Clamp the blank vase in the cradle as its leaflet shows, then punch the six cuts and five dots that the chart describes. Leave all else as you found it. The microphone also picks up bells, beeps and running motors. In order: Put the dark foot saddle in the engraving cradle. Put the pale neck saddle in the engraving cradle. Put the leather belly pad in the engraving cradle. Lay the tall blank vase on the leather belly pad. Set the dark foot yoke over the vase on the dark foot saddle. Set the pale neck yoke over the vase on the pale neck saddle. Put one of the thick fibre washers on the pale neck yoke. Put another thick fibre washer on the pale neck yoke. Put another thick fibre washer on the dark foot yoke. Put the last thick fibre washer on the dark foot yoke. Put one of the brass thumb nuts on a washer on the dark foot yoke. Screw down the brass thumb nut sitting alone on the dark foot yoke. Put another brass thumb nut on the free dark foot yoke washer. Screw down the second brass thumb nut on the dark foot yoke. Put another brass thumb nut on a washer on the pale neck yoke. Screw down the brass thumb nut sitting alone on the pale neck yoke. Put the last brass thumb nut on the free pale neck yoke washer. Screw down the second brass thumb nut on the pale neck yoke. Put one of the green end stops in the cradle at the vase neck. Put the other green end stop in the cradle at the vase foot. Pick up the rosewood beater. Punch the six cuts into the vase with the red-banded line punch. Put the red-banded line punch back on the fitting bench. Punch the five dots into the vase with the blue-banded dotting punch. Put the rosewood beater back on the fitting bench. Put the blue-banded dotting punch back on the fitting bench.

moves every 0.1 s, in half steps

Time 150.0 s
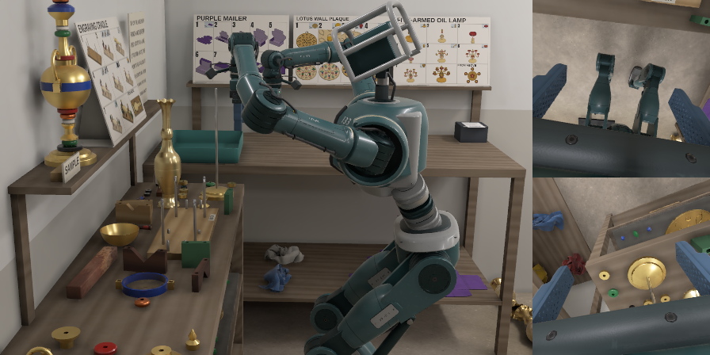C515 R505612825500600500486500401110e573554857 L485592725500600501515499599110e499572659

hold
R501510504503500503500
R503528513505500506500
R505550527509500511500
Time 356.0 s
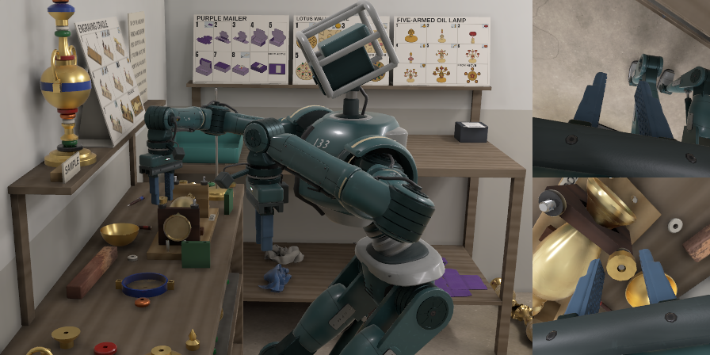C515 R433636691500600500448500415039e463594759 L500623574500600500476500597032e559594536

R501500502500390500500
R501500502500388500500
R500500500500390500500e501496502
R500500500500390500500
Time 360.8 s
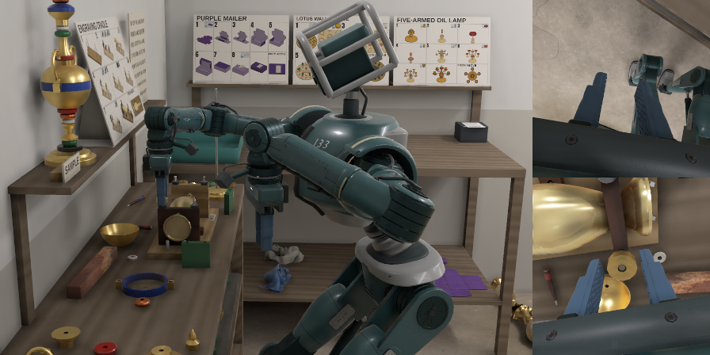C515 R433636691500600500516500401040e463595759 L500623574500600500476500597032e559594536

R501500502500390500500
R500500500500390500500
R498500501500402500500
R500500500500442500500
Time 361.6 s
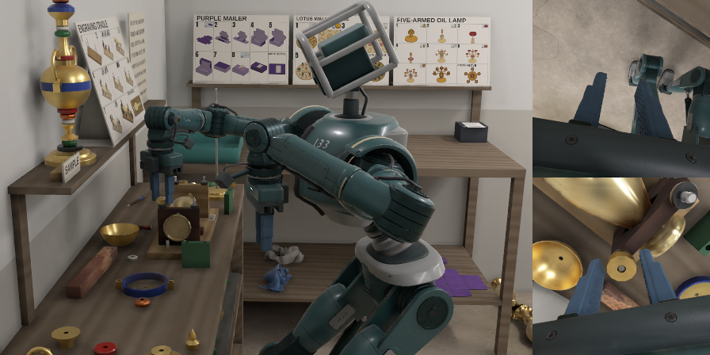C515 R433636692500600500579500439034e463596759 L500623574500600500476500597032e559594536

R500500500
hold
hold
hold
R500500500500514500500
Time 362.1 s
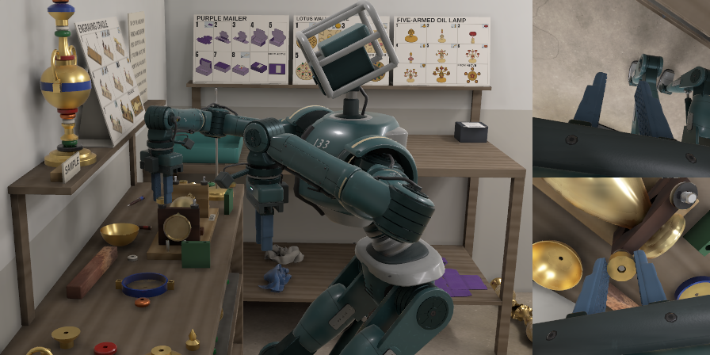C515 R433636692500600500579499439028e463596759 L500623574500600500476500597032e559594536

R500500500500554500500
R500500500501590502500e501492502
R500500500501610502500
R500500500500610500500
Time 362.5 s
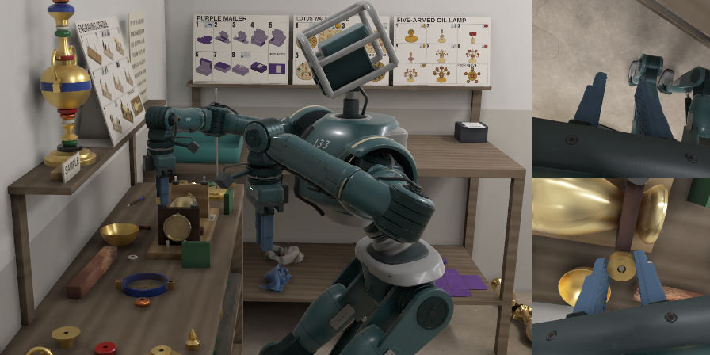C515 R434636691500600500527500404028e463595759 L500623574500600500476500597032e559594536

R500500500500612500500
R500500500500612500500
R497500500502610499500e499488496
R497500500502612499500
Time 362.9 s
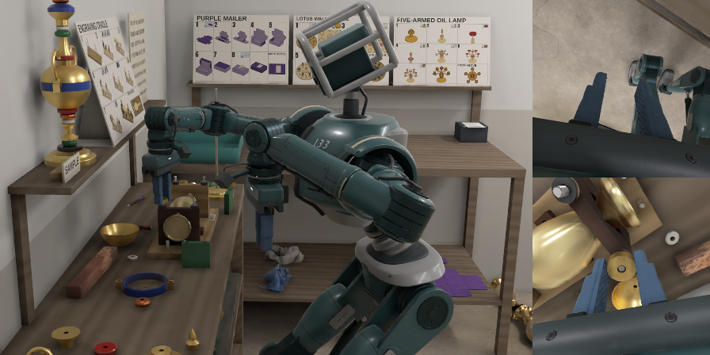C515 R434636691501600499450500413028e463594759 L500623574500600500476500597032e559594536

R498500501501612502500
R498500501501612502500
R498500501503614500500
R498500501502610499500
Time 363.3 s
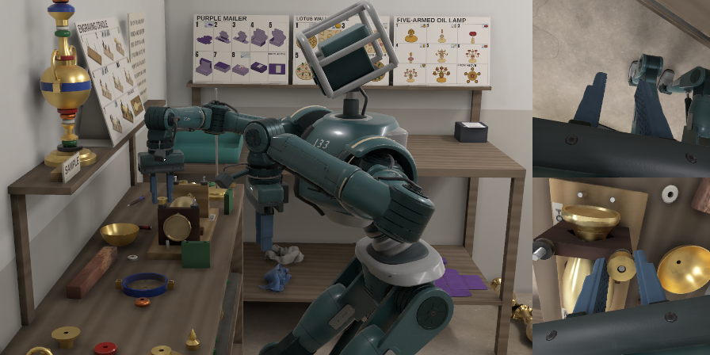C515 R433636691500600500403500476028e463594759 L500623574500600500476500597032e559594536

R500500503500612500500
R500500503500600500500e503490503
R500500503502558499500
R500500503502522499500
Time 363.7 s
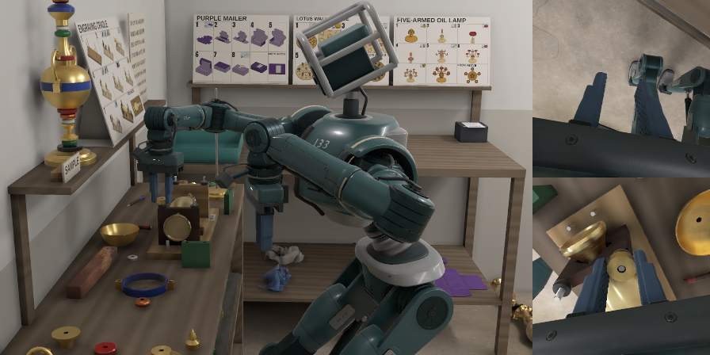C515 R433636691500600499405500531028e463592759 L500623574500600500476500597032e559594536

hold
hold
R500500503502498499514
R500500503502498499511
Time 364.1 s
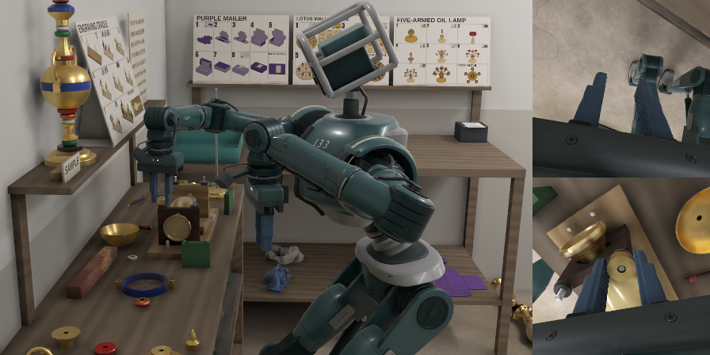C515 R433636691500600500405500532032e463592759 L500623574500600500476500597032e559594536

hold
hold
R502500499500486500500
R502500499500446500500
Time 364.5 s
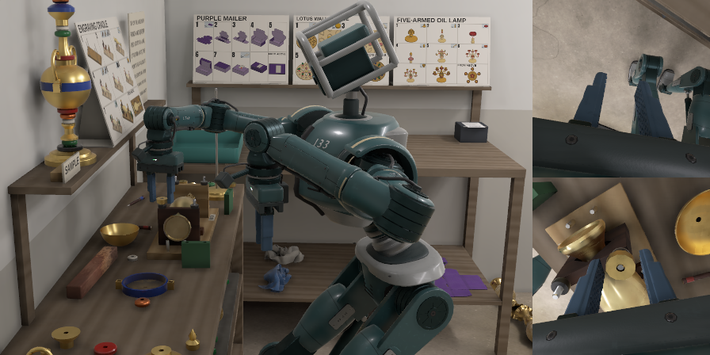C515 R433636691500600500403500524039e463592759 L500623574500600500476500597032e559594536

R502500499500408500500
R502500499500392500500
R503500500500388500500
R501500502500390500500
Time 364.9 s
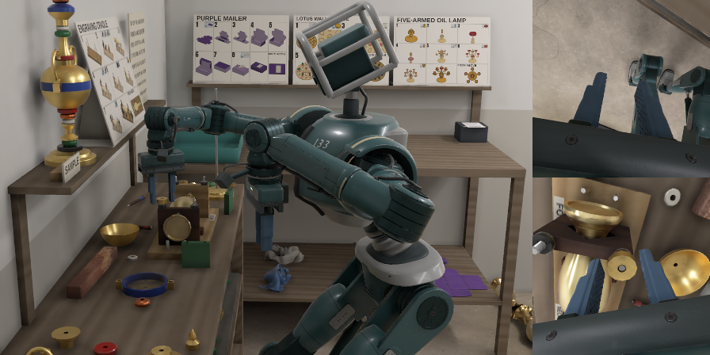C515 R433636691500600500414500449039e463594759 L500623574500600500476500597032e559594536

R500500503499388498500
R500500500499390498500e500500500
R500500500500390500500
R500500500500388500500
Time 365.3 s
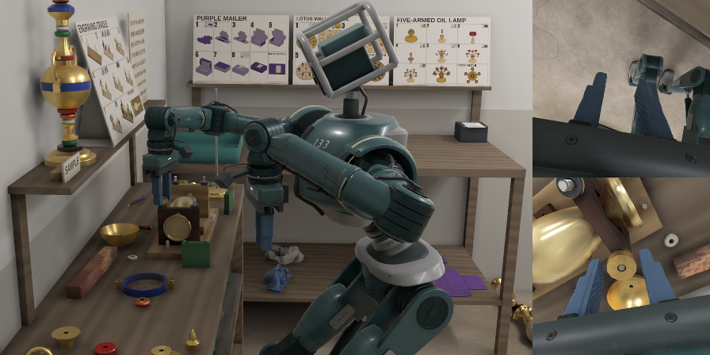C515 R433636691500600500476500403039e463594759 L500623574500600500476500597032e559594536

R501500502500388500500
R500500503499390498500
R501500502500388500500
R500500500500390500500e500500500
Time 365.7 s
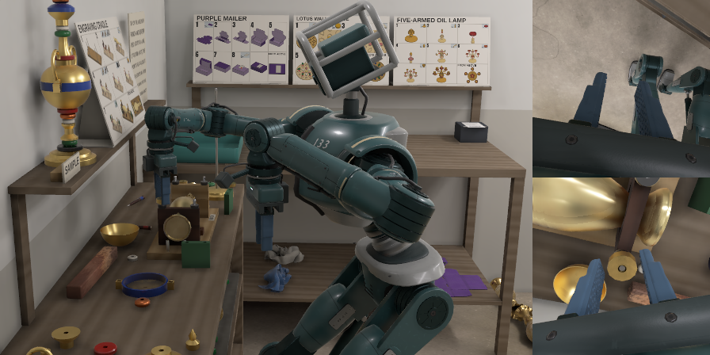C515 R434636691500600500553500415039e463596759 L500623574500600500476500597032e559594536

R500500500500402500500
R498500501500442500500
hold
hold
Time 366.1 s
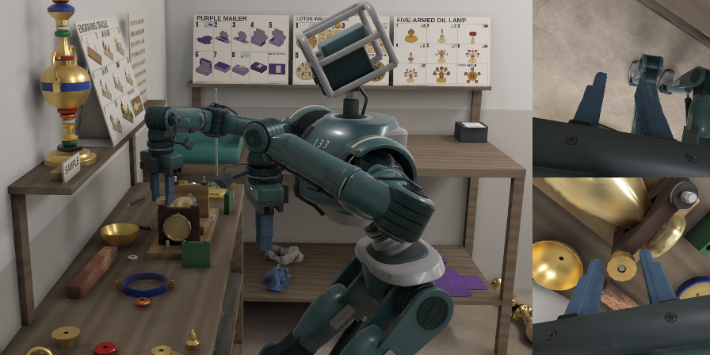C515 R433636692500600500579500439039e463596759 L500623574500600500476500597032e559594536

R500500500500500500461
hold
hold
hold
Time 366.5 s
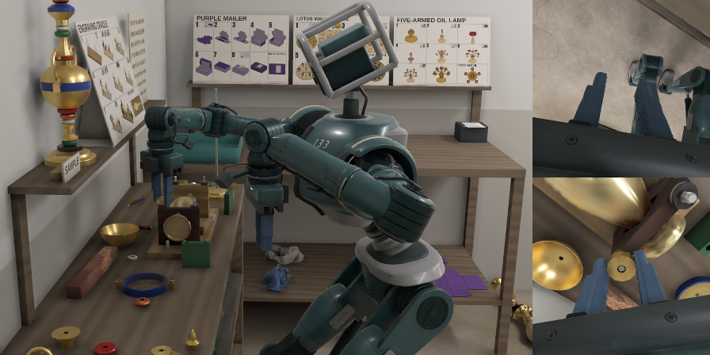C515 R433636692500600500579500439028e463596759 L500623574500600500476500597032e559594536

hold
hold
R500500500500514500500
R500500500500554500500
R500500500500590500500
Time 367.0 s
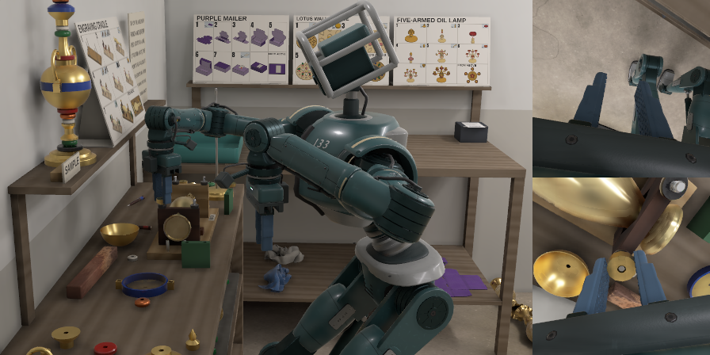C515 R434636691500600500562500422028e463596759 L500623574500600500476500597032e559594536

R500500500500608500500
R500500500500612500500e501490502
R500500500500612500500
R500500500500612500500
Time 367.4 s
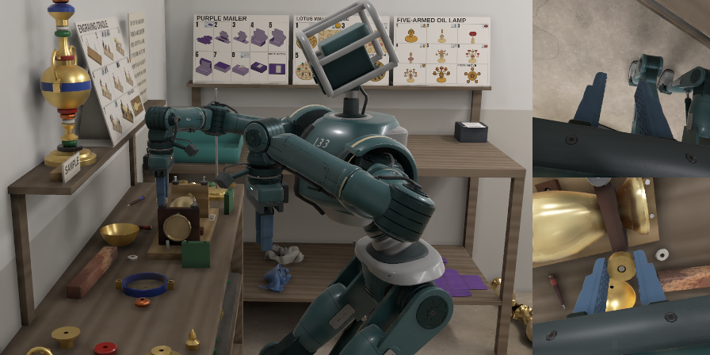C515 R434636691500600500488500401028e463594759 L500623574500600500476500597032e559594536

R498500501500612500500
R498498501500612500500
R498498501502612499500
R498498501502612499500e500488497
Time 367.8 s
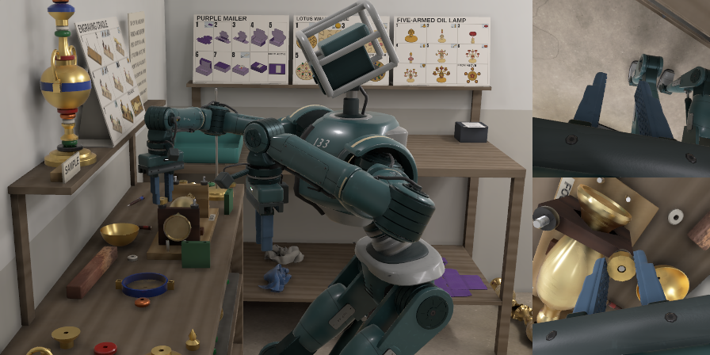C515 R433636691500600499420500440028e463594759 L500623574500600500476500597032e559594536

R498498501503612500500
R498498501501610502500
R498498504500612500500
R500498503500600500500
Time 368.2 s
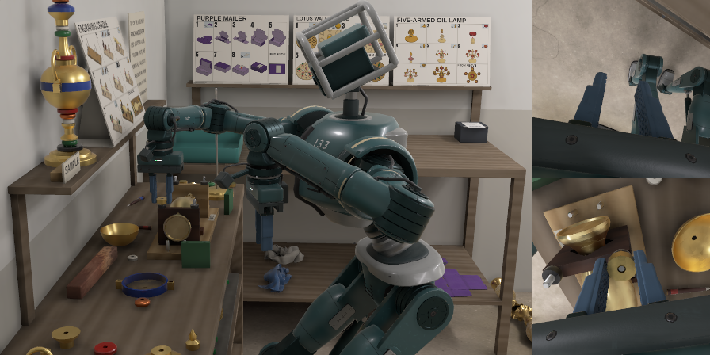C515 R433636691500600499401500515028e463593759 L500623574500600500476500597032e559594536

R500498503500558500500
hold
hold
R500500500500500500500
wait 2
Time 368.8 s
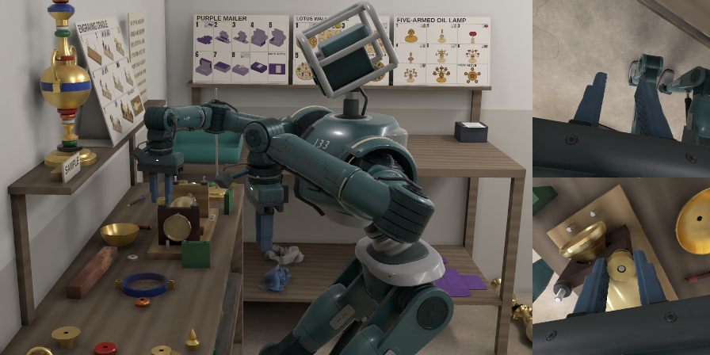C515 R433636691500600499405500531028e463593759 L500623574500600500476500597032e558594536

hold
hold
R500500500500500500515
R500500500500500500511
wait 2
